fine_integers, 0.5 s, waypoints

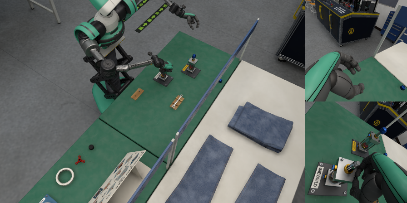R 524 44 127, -1 -1 -100, 35 94 -1, 0, tips 17 34 106, 19 56 107, 6 44 70, -9 40 63, -21 40 56. L 524 454 271, 70 -26 -67, -34 -94 1, 30, tips 15 -24 124, 24 -69 125, 6 -70 125, -10 -40 66, -21 -40 59. Base. Camera 1119 -1020 1574, -30 46 -84, 82 57 2
52422,4399,12738,-5541,-30871,123,16,1710,3446,10586,1880,5566,10728,647,4357,7032,-949,4028,6259,-2111,3956,5640,52448,45355,27055,27011,-4743,12010,3009,1514,-2432,12418,2398,-6909,12530,587,-6974,12515,-981,-3987,6598,-2109,-3954,5927,0,0,0

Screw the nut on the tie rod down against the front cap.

52389,4068,12532,-16971,-26386,147,0,1789,4218,10291,1992,4760,10362,650,4360,6739,-1011,4206,5927,-2108,4045,5475,52475,45348,27043,27017,-4741,12005,3035,1439,-2458,12398,2402,-6914,12528,590,-6968,12519,-986,-3979,6591,-2082,-3958,5938,-2,-9,-2
